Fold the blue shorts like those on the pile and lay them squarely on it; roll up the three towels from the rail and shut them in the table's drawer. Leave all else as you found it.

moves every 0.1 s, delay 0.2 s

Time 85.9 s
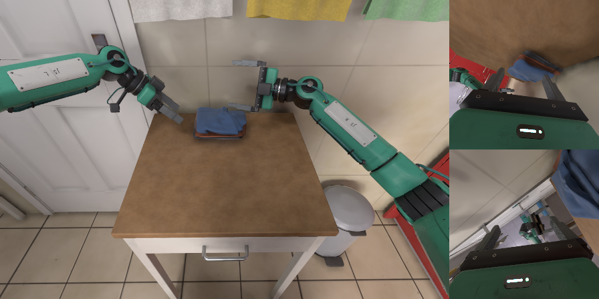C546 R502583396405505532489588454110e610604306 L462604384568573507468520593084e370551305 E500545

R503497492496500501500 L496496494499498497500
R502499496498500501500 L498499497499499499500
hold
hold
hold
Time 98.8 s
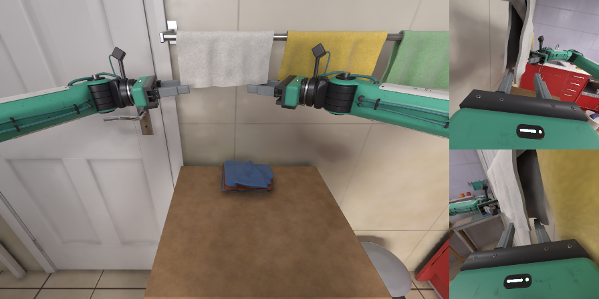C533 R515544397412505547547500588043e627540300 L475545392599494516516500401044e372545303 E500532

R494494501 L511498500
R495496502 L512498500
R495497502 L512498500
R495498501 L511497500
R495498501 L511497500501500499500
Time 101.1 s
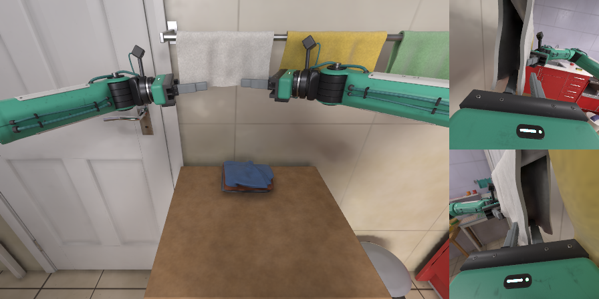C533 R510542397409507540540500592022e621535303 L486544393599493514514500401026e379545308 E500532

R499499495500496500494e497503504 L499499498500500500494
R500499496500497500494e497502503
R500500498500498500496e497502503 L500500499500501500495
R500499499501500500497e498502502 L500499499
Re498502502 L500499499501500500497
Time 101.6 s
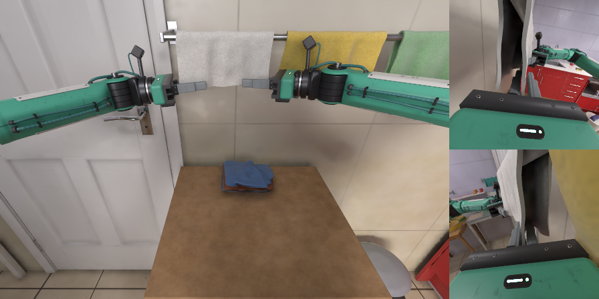C533 R510542396406507534534501594008e621536304 L486544393599493514514499401008e379545308 E500532

R500499498500500500497 L500499498
hold
hold
L500499499500500500497
hold
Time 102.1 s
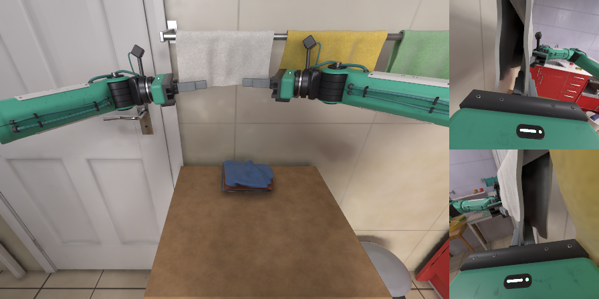C533 R510542396406507534534500594003e621535304 L486544393599493514514500401004e379545308 E500532

R500499499500500500504
L500499498500500500504
hold
hold
hold
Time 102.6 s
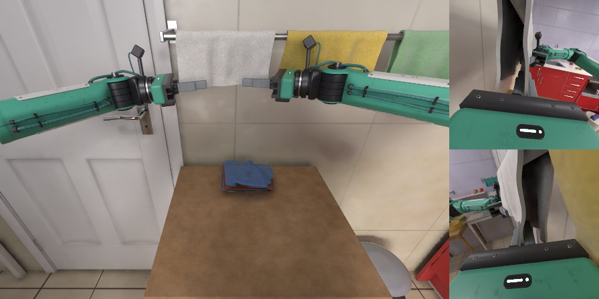C533 R510542396406507534534500594003e621535304 L486544393599493514514500401004e379545308 E500532

hold
hold
hold
hold
L500499499
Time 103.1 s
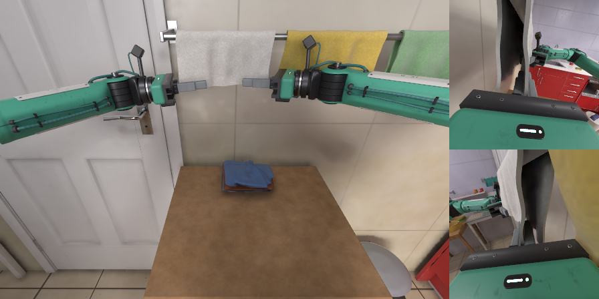C533 R510542396406507534534500594003e621535304 L486544393599493514514500401004e378545308 E500532

hold
hold
hold
hold
hold
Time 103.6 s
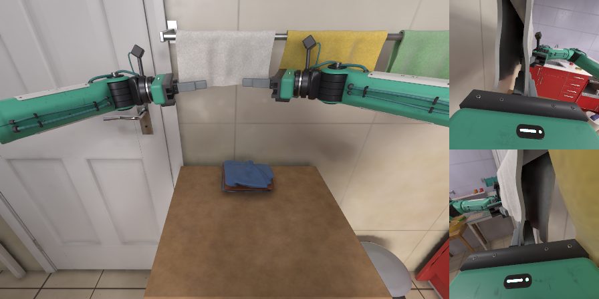C533 R510542396406507534534500594003e621535304 L486544393599493514514500401004e379545308 E500532

R500499492501497500500 L500498493500502501500
R500499485502493501500 L500497488501504502500e501493499
R500498482503491502500 L500496485502504503500
R500499483503491502500 L500495485503504503500
R500500484504492501500 L499497486503504502500
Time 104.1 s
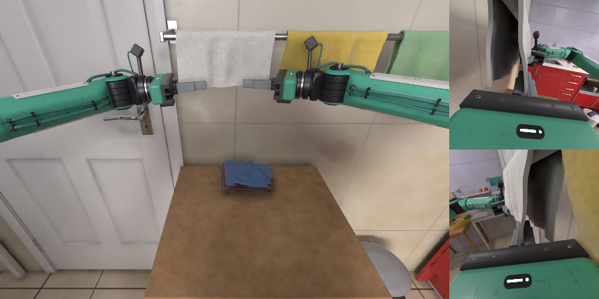C533 R510542391404505527527498596003e622537303 L486543390599495510510502401004e378543307 E500532

R500499484505492501500 L499497487504505502500
R500499485506493501500 L499498487505504502500
R500499485506493501500 L500498487506503502500
R500499485506494500500 L500498487506503502500
R500499486507495500500 L500498487507503501500
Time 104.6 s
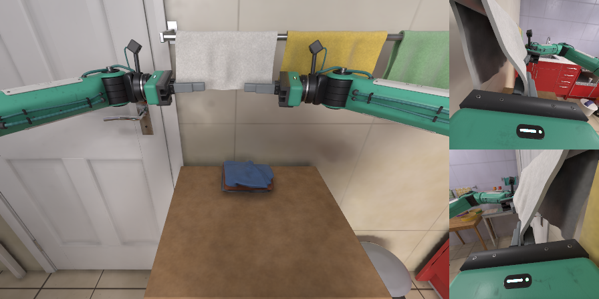C533 R510542384401501514514490599003e624542303 L486542383600499503503509400004e376541305 E500532

R500499487507496500500 L500499488507502501500
R500499488508496500500 L500499489508501501500
R500499488512497499500 L500498489512500500500
R500500488516497499500 L500499488517500500500
R500500489518498499500 L500501489518500500500
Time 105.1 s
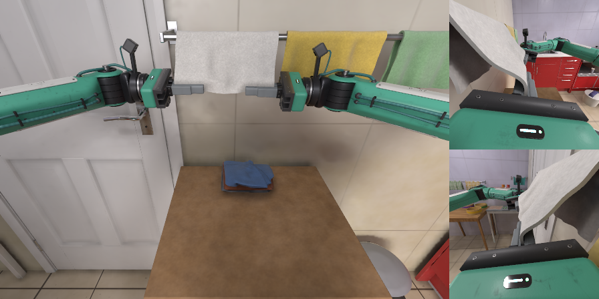C533 R510542378400500507507475597003e626544302 L486542378600500501500524403004e373542303 E500532

R499500490519498499500 L500501490519500500500
R500501490519498499500 L500501490519501500500
R500502490519498499500 L500501490519501500500e497506499
R500501490519498500500 L500501490518500500500e497506499
R500501490518497500500 L500501490518500500500e496508498
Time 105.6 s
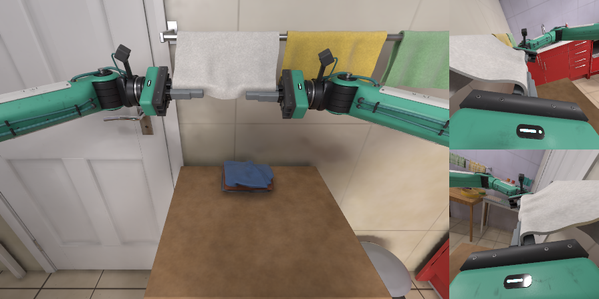C533 R510543373400500503503448585003e628548302 L486543373600500500500552415004e371545302 E500532

R500502491518498499500 L499502491519500499500e496508498
R500502492519499499500 L500502491519500499500e497508499
R500501492519500500500 L500501491519500500500e497511500
R500501491518500500500 L500502491518500500500e497512500
R500501491518500500500 L500502492518500500500e498509500
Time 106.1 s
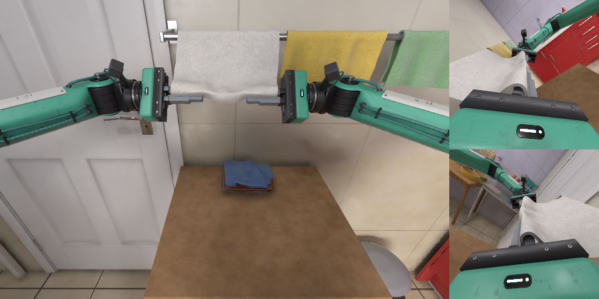C533 R510544369400500500500420560003e630553301 L486544369600500500500580440004e368549300 E500532

R500502492519500500500 L500502492519500500500
R500501492519500500500 L500501492519500500500
R500501492518500500500 L500501492518500500500
R500501492518500500500 L500501492518500500500
R500501492519500500500 L500501492519500500500
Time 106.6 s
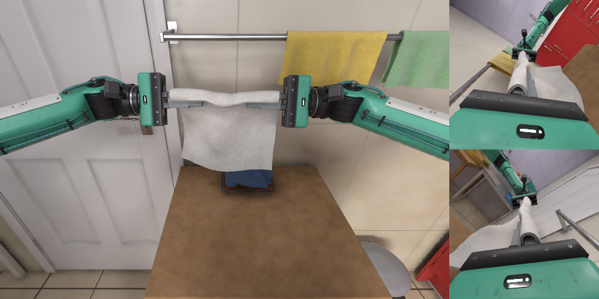C533 R510545366400500500500406534003e631557300 L486545365600500501500594466004e366553299 E500532

R500501493519500500500 L500501493519500500500
R500501493519500500500 L500501493518501500500
R500501493519500500500 L500501493518501500500
R500501493518500499500 L500501493519500499500
R500501493518500500500 L500501493519500499500
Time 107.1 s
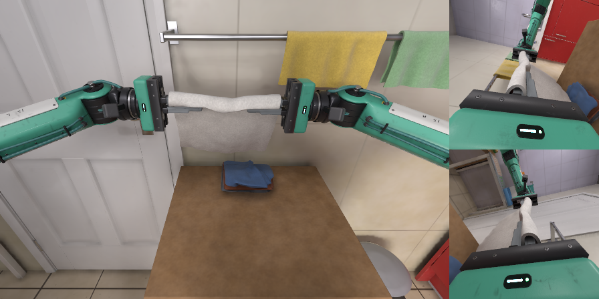C533 R510546362400500500500400500003e633562299 L486546362600501500499600499004e364558298 E500532

R500501493519500500500e500507501 L500501493519500500500
R500502494519500500500e501506500 L500501493518500500500
R500501494518500500500 L500502494518500500500e499505499
R500501493518500500500 L500502494519500500500
R500501493519500500500 L500501493519500500500
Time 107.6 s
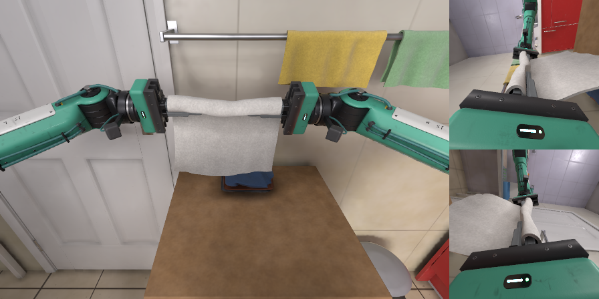C533 R510547359400500500500407464003e634565298 L486547359600500500500594535004e363562297 E500532

R500502494519500500500 L500502493519500500500
R500502494518500500500 L500501494518500499500
R500502494518500499500 L500501495518500499500
R500502494519500499500 L500502494519500500500
R500502494519500500500 L500502494519500500500
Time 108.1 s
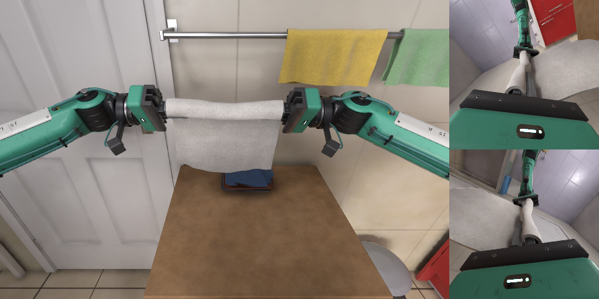C533 R510548356400500500500424435003e634570297 L486547356600500501500576565004e362566296 E500532

R500502495519500500500 L500502494519501500500
R500502495518500500500 L500503495518501500500
R499502494518499500500 L501502495518500500500
R499502494519499500500 L501502494519500500500
R500502494519500500500e499507499 L500502494519500500500
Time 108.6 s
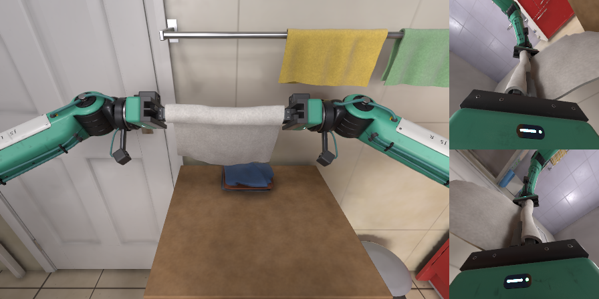C533 R510549355400500500500447415004e635574297 L486549355600500500500554584004e362570296 E500532

R500503495518500500500 L500502495518500499500
R500502495518500500500 L500502495518500499500
R500503495519500500500 L500503495518500500500
R500502495519500500500 L500503495519500500500
R500503495519500500500 L500502495519500500500
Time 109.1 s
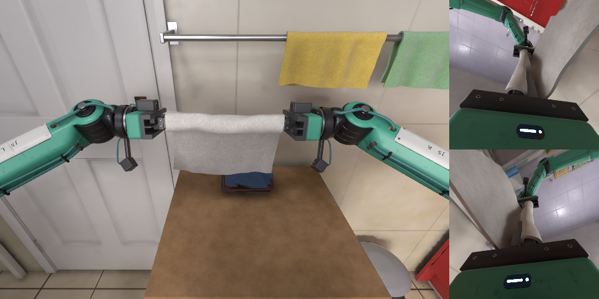C533 R510552352400500500500481402004e634580296 L486552352600500501499519598004e362577295 E500532

R500503495519500500500 L500503495519500500500
R500503495518500500500 L500503495519500500500
R500503495518500499500 L500503495519501500500
R500502496519500500500 L500503496519501500500e501507500
R500502496518500500500 L500502496517500500500e502508500
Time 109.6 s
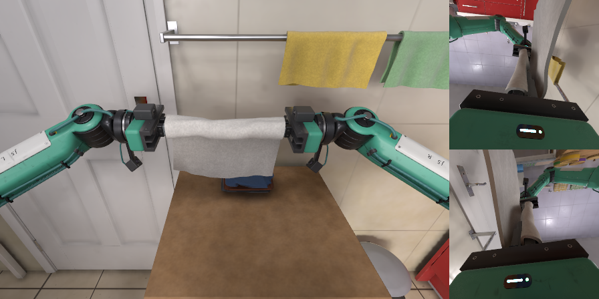C533 R510554350400500500500514401004e634585295 L486554350600500500500485599004e362582294 E500532

R500502497511500500500 L500501497511500500500e501505500
hold
hold
hold
hold
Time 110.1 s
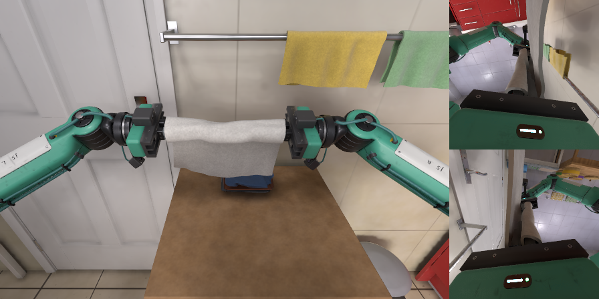C533 R510555349400500500500531405004e633588295 L486555349600500500500469595004e362583294 E500532

hold
hold
hold
hold
hold
